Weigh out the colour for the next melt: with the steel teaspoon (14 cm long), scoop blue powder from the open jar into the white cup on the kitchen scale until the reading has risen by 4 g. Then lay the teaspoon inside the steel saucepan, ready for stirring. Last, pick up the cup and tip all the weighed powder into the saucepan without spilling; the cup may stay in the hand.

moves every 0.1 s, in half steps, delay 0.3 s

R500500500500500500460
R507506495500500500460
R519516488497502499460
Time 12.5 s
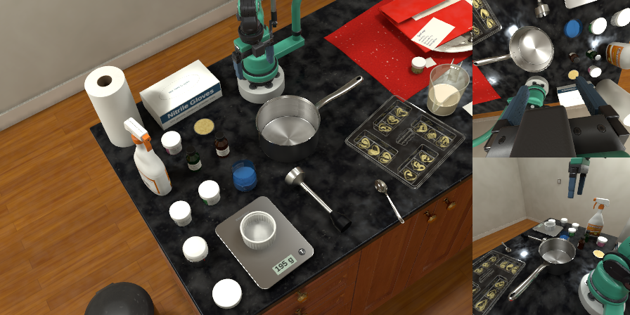C554 R480750494500600500415500447076

R538532477497502497500
R559550464494504496500
R574562453491504495472
R580570448491506495500
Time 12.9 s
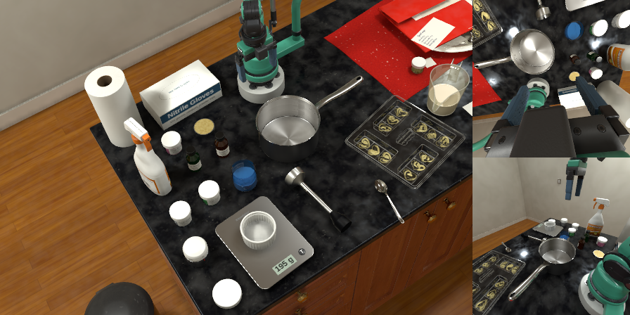C554 R482752492501600499415500448068

R584572447491506495500
R584570447491506495500
R584572447491506493500
R582572448491506493500
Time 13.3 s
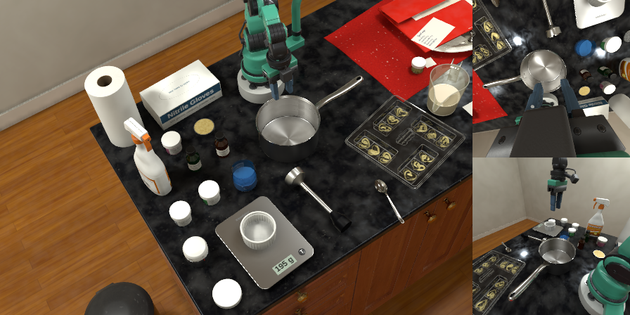C554 R497765483503600494413500451029

R586574446489506494500
R586572446490506496500
R584572447491506495500
R586572446491504495500
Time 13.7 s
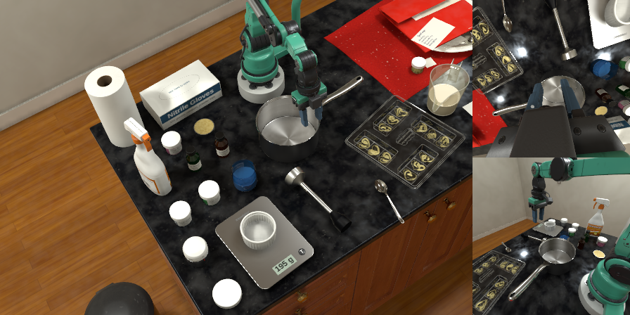C554 R515780472507599487411500455029

R584570447490504496500
R584570447490506496500
R584572447490506496500
R584572447490506496500
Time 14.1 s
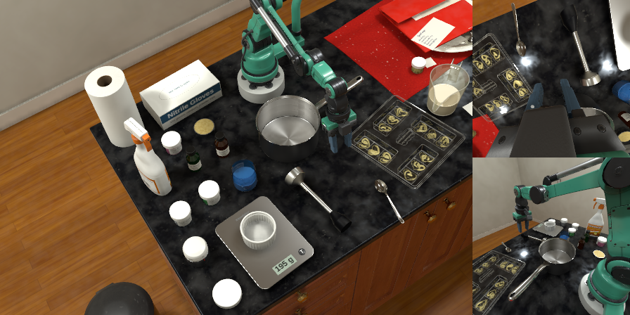C554 R532795462509598480409500458029

R582572448491506495500
R577566450491506495500
R564556457492504497500
R545538472495502498500
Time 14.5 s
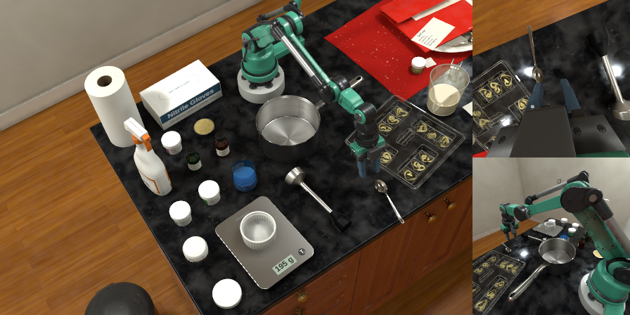C554 R550810451511596473408500462029

R526522485495500498500
R508506494497500499500
R501500497
hold
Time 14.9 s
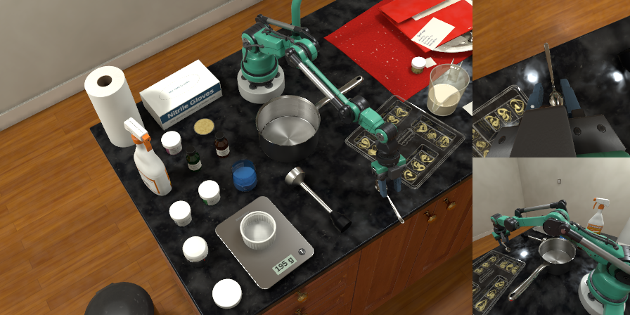C554 R562820444512594469407500464029

hold
hold
hold
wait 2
R499506498
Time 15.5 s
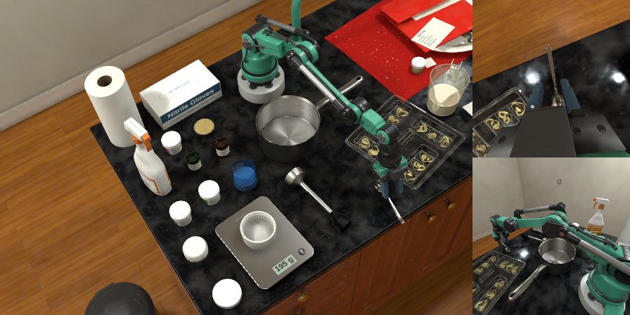C554 R562821443512594468407500464029

R498514496
R498524494
R499530494500498500500
R499530494
R498526496
R499518498
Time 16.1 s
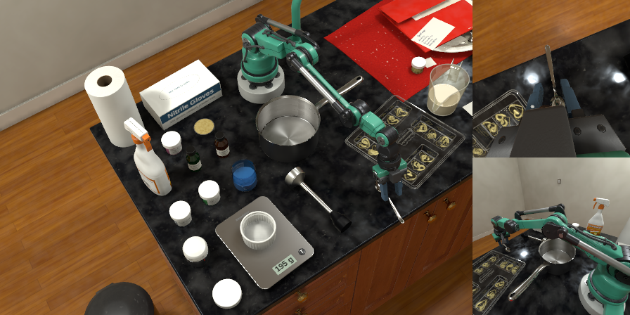C554 R562823443512594468407500464029

R500510500
hold
hold
R500502500500500500471
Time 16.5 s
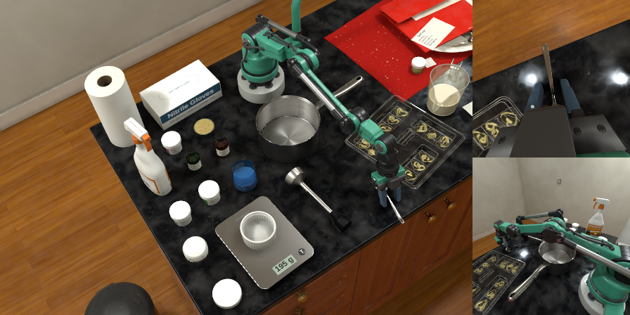C554 R562829442512594468407500463029

hold
hold
hold
hold
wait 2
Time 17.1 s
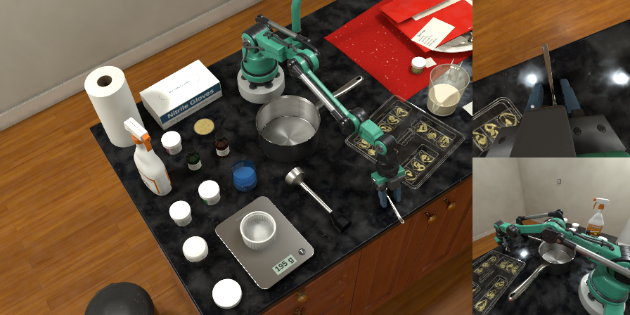C554 R562829442513594468407500464022

R496496502500502500500
R492492506500506500500
R475488517500516500500
R456488534500528500500
R435492552500542500500
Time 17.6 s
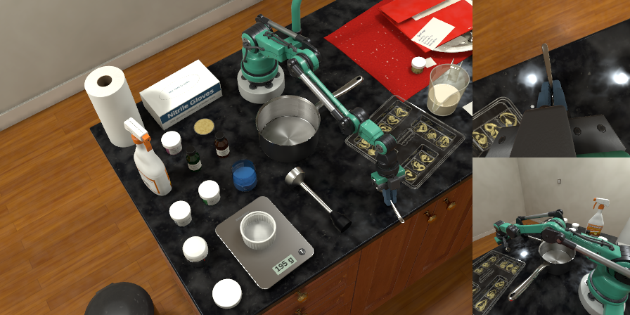C554 R561829442512594468407500464005

R424498561501548502500
R430504556501544502500
R447508544500534500500
R468510527502522499500
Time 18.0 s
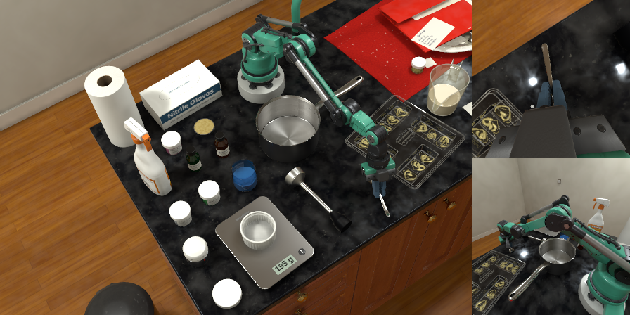C554 R553827448507594466402500482005

R487508510
R496506502
hold
hold
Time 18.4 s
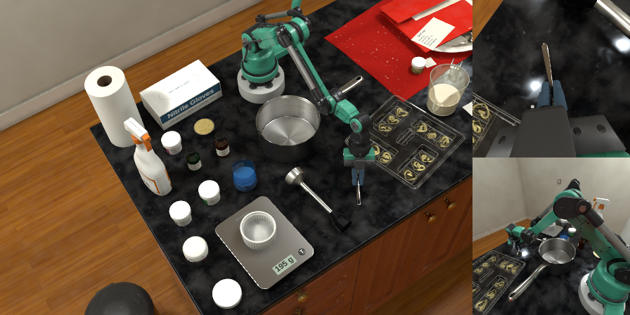C554 R542828457498594465400500506005

hold
R500500500500500500518
hold
hold
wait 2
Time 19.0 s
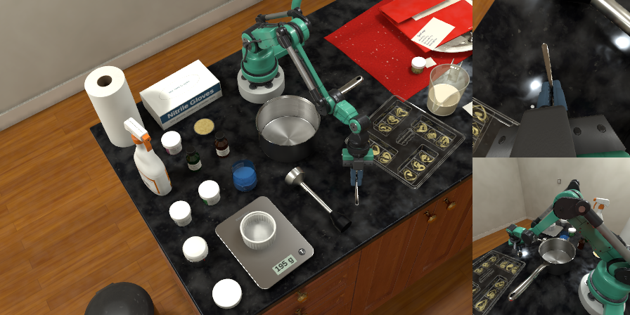C554 R541829457498594466400500507005

hold
R502498499504500500500
R501496497517500499500
R501496491534500499500
R499498483553500497500
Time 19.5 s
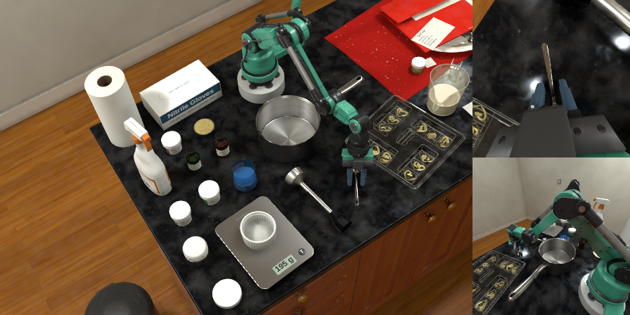C554 R541829457498594466400500507023

R498500481560500494500
R497504484556500494500
R499506492537500495500
R498508496519500498500
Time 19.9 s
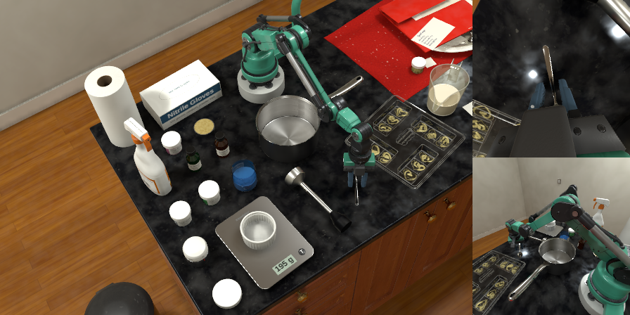C554 R541828456498599488400499507023

R499506498506500499500
hold
hold
R500502500500500500477
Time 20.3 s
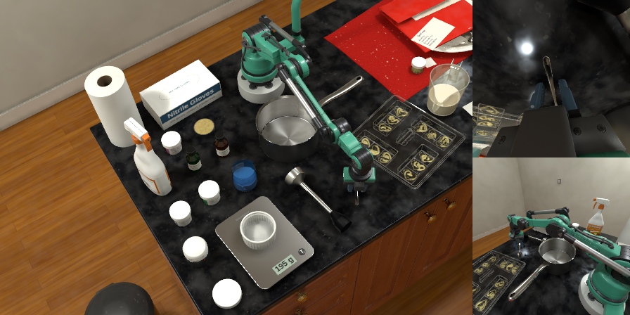C554 R541829453501599517400500507023

hold
hold
hold
hold
hold
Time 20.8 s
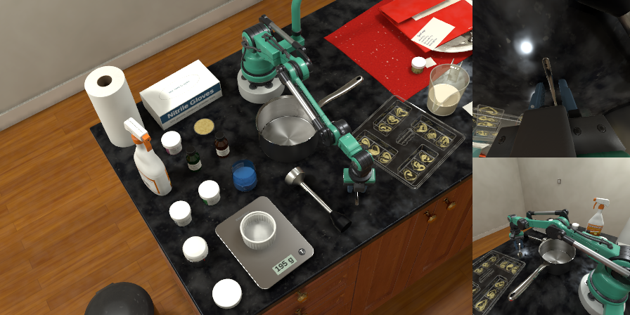C554 R541829453501598518400500507023

R503500501
R503496501
R500486500
R492472497498494501500
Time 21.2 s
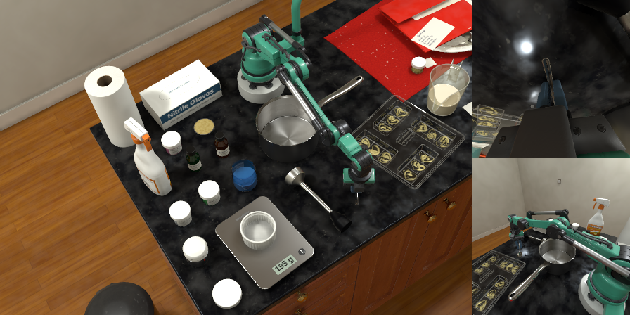C554 R541829453501598518400500507007

R482460494496484500500
R465450489494468501500
R446446486491456499500
R435446486491446499500
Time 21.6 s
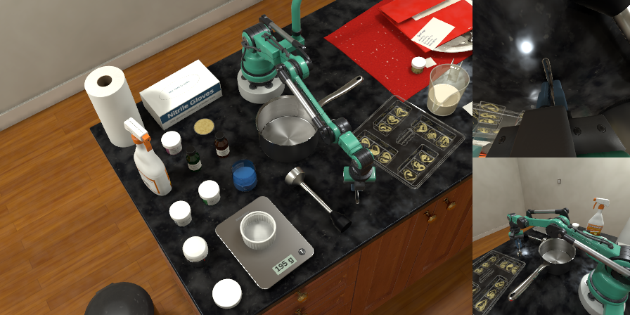C554 R541827453501598517400500506007

R428446489490440498500
R425448497490438496500
R421452508490438496500
R416458527491440495500
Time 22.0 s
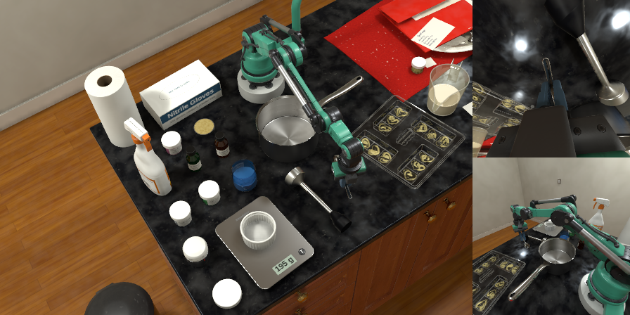C554 R531816451498599511403500477007

R414466543491442495500
R410470554493444494500
R408472559495444493500
R408474561497446493500
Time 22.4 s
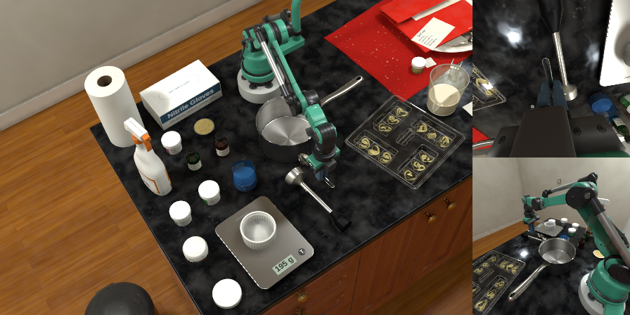C554 R515806452498600503421500439007

R415476556497452493500
R434482543498464494500
R456488530498476496500
R479494513499488498500
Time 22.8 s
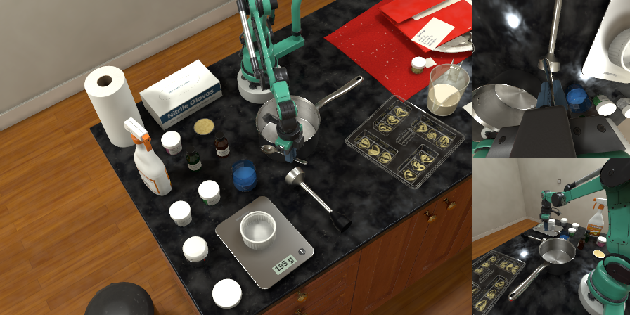C554 R496800464503600498451500413007

hold
hold
R500500500
hold
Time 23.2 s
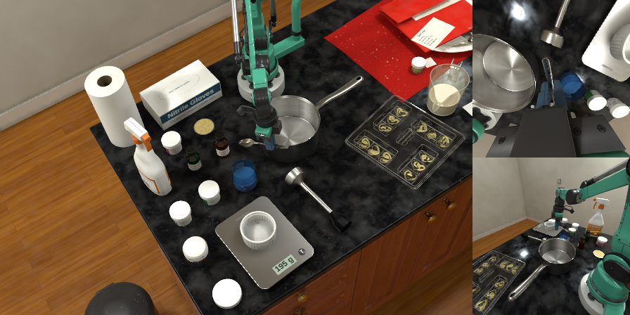C554 R486797470507600498468500405007

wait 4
R498496494496500491500
R494492485492498477500
R487488475487498460500
R482486468481500445500
R477486466476500434500
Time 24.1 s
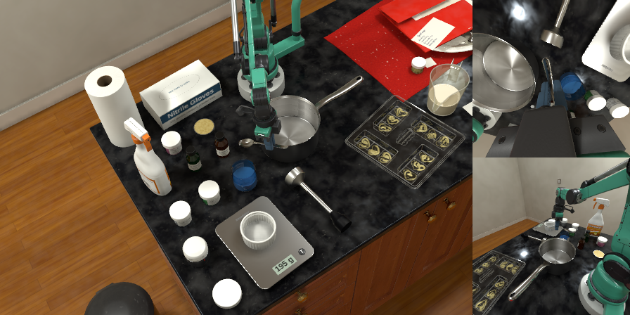C554 R486797470509600497468500405007

R473488468475500432500
R473500477478500438500
R475514487481500445500
R480526498483500451500
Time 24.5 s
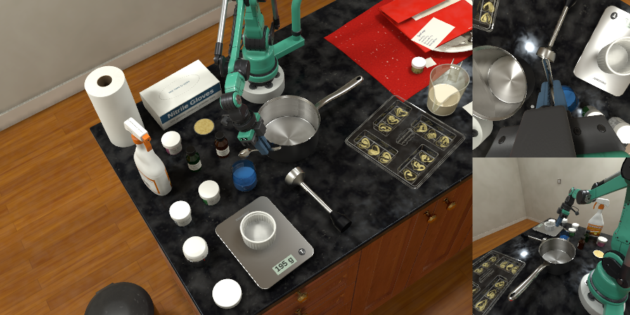C554 R482795464544589486469500405007

R482534503485500454500
R484536504489500468500
R489536505493500479500
R494532502
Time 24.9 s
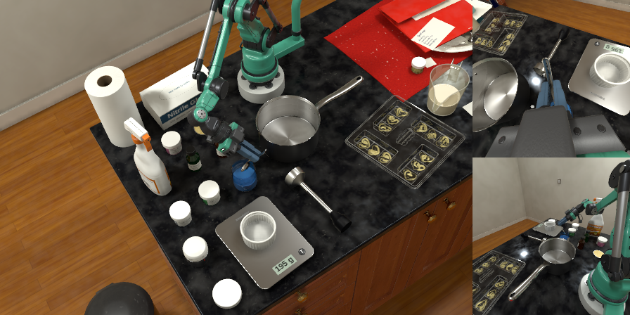C554 R477797461575561475469499405007

R498530501501500502500
R498524501505500513500
R498520501507500521500
R497516499509500527500
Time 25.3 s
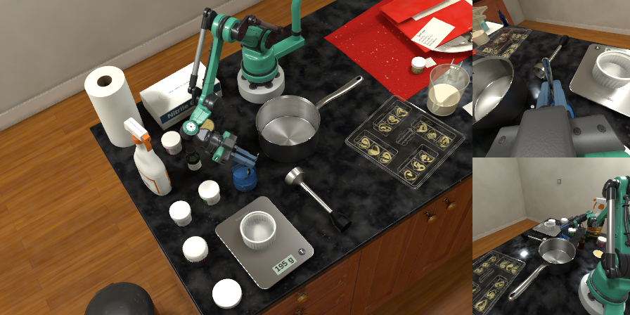C554 R475804462585545472469499405007

R496512500510500528500
R498510501511500530500
R504508498511500532500
R510506498511500537500
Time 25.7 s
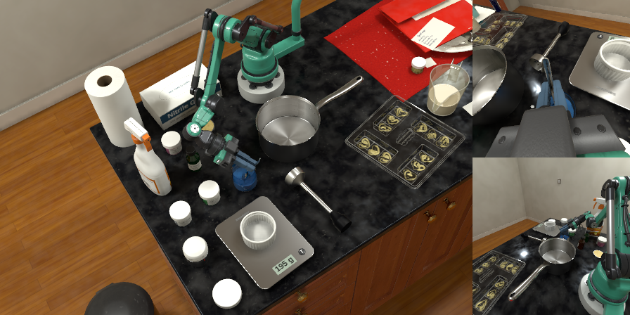C554 R474808462578557474469499405007

R516500496511500537500
R519498494512500538500
R519498494514500538500
R519498494515500539500
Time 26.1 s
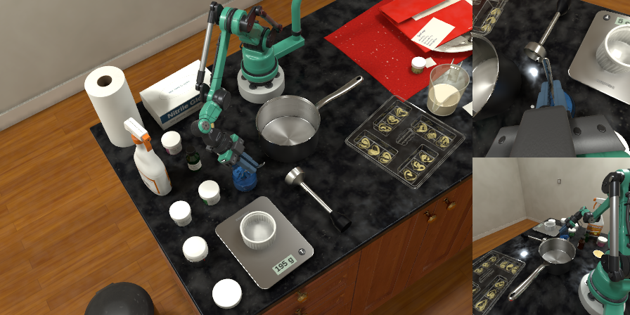C554 R475810461563575479469499405007

R517496493513500540500
R515496494514500542500
R515494494514500544500
R512492497514500544500
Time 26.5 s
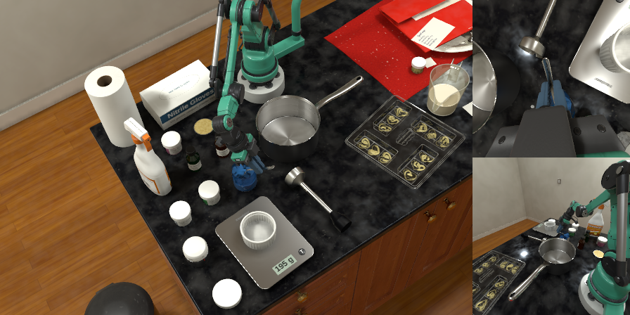C554 R479810460540591487469500405007

R506492499513500540500
R502492499511500530500
R500494500507500521500
R500496500505500511500
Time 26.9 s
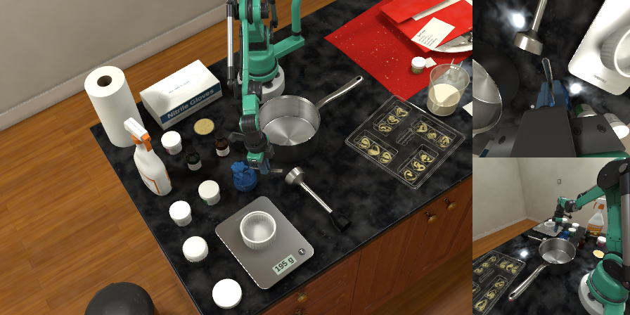C554 R482809459510599496470499405007

hold
hold
hold
hold
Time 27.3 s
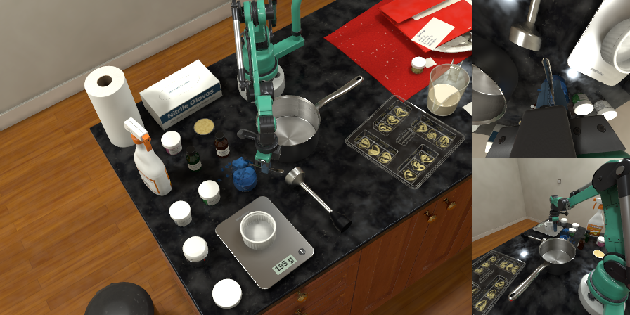C554 R482807459493600502470500405007

hold
hold
hold
R504500490497496499500
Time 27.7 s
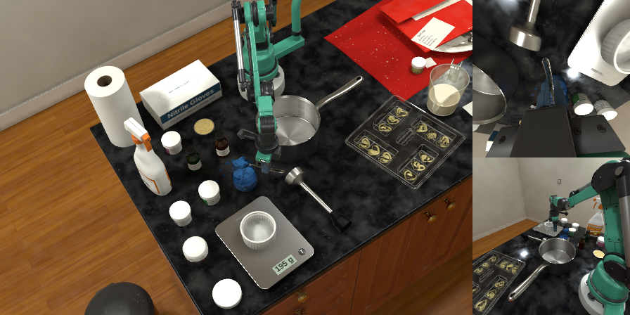C554 R482807459493600502470500405007

R508500477493492499500
R515498459488486498500
R521496443485480495500
R525494431482476493500
R526494428480476493500
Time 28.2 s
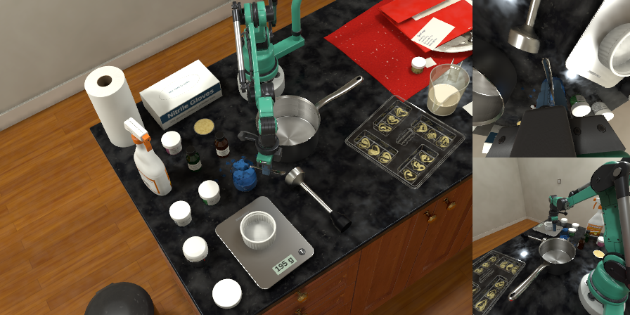C554 R483807457494600500472498404007

R527496425479474492500
R527496425481474491500
R522496430482476488500
R521494432479476487500
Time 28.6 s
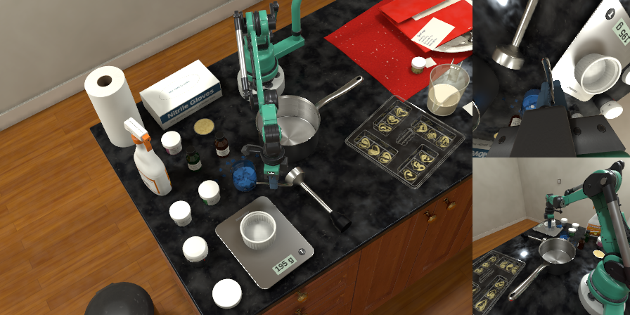C554 R487806444499599488487488402007

R515492448475474478500
R506490469471474469500
R495486493469474457500
R489482509469474448500
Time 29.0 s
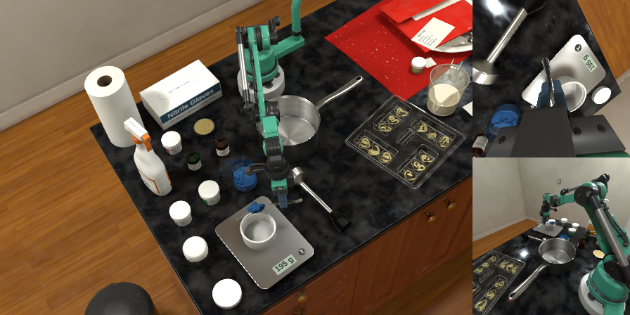C554 R493806429510596475503475403007

R482480514475478441500
R479482513480480439500
R479484511490484441500
R475484508496486441500
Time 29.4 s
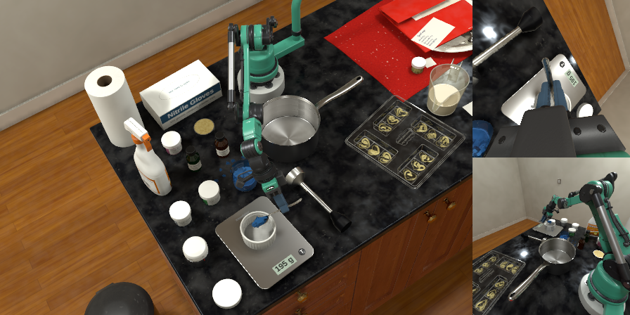C554 R493803426541582461510454412007

R475486502504490442500
R475488498508494447500
R479490496511496459500
R485494495512498471500
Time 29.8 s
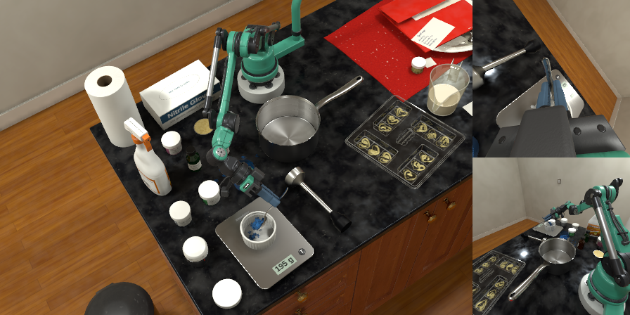C554 R488799429575553462497444417007

R494498496508498483500
hold
R502498504496494506500
R503498507492486517500
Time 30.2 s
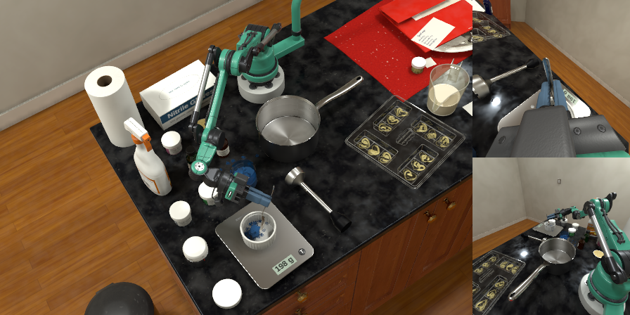C554 R484797428589531467484453413007

R510498513487480531500
R516500517486480543500
R524504516490496554500
R530508513497514560500
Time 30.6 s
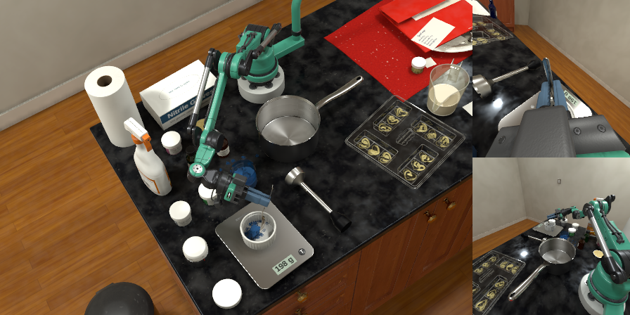C554 R484797429590532471489452413007

R534512507506530565500
R530514500517540565500
R525514493528546560500
R519514490533548553500
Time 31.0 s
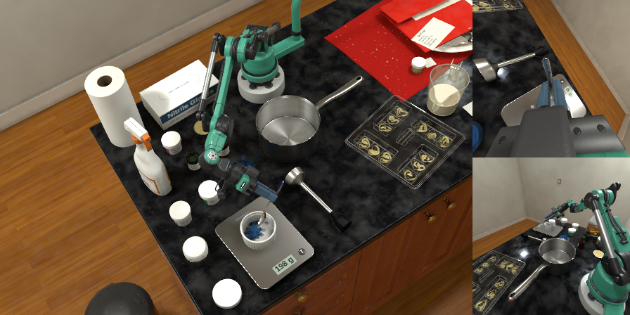C554 R488798432575560472511447416007

R513510490530540539500
R506508493521528524500
R503504497511514511500
hold
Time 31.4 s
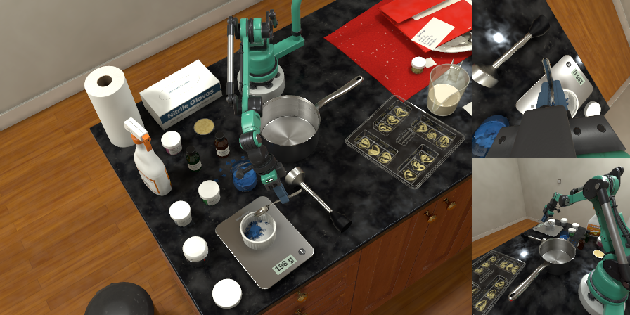C554 R494801431533589469504466406007

hold
R498500501500500500500
R498500501500502500500
R494498502503510497500
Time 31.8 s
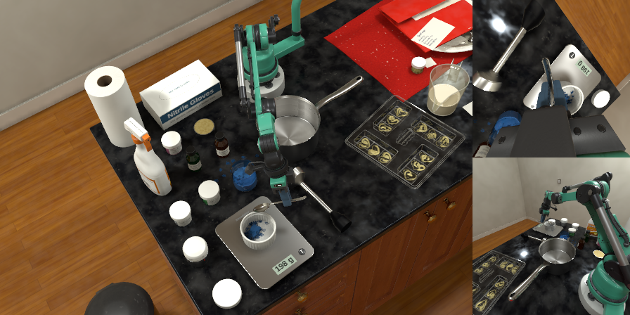C554 R495802430519595475495475403007

R490494507504524490500
R478488514507544480500
R467482520505562472500
R457480527502570469500
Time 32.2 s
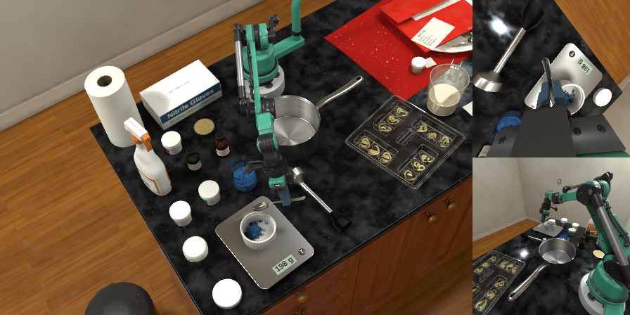C554 R494802430519595475490476403007

R449480535499574466500
R444482541494574466500
R440482547489576468500
R442484553482572473500
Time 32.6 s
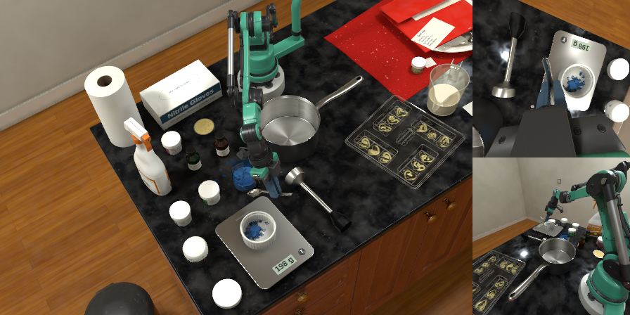C554 R487798435525591467446485417007

R444488558478568474500
R455502554476552480500
R467518545474536485500
R479534533475520491500
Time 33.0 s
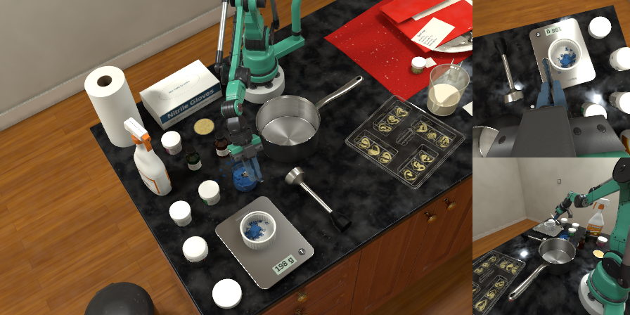C554 R475794445522581445410496457007

R490544524476508495500
R497544514484500498500
R498538510
R499534507503500501500
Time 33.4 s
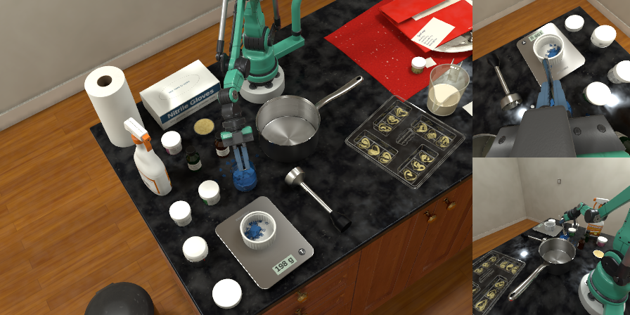C554 R468799453515567427402500480007

R500528504510500502500
R499522503519500503500
R500518500526500504500
R502512495531500506500
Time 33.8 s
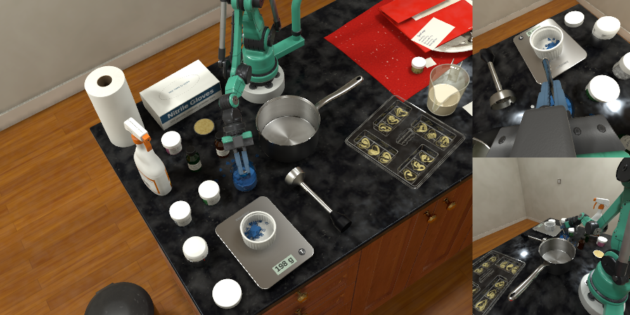C554 R468807455515564425402500480007

R503506488535500507500
R504500483538500508500
R503498481540500507500
R503498481543500508500
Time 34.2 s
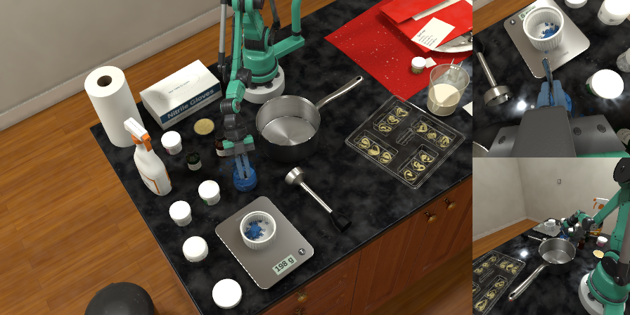C554 R468810455513578439402500479007

R505498481543500510500
R504496483543500510500
R504494483547500508500
R502492488547500508500
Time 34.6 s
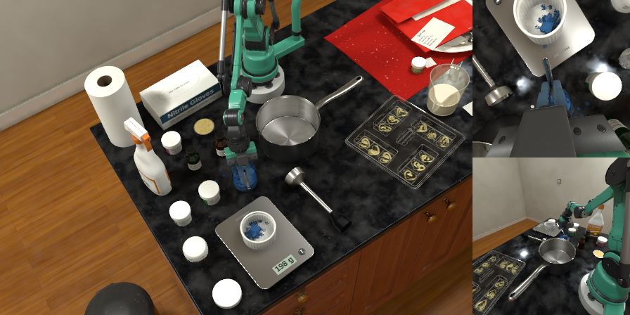C554 R469810451508593464402500479007

R501492493543500510500
R501494497532500508500
R500496500521500504500
hold
